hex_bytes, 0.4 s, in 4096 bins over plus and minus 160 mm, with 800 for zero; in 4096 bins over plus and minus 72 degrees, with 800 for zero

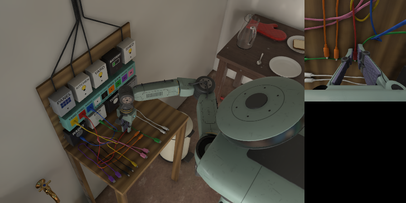R -133 1225 850, -5 100 -6, -86 -1 51, 12. Base. Camera 1250, 0 77 64, 100 0 0

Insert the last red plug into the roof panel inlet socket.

7D47FC708800800800FF2800800800
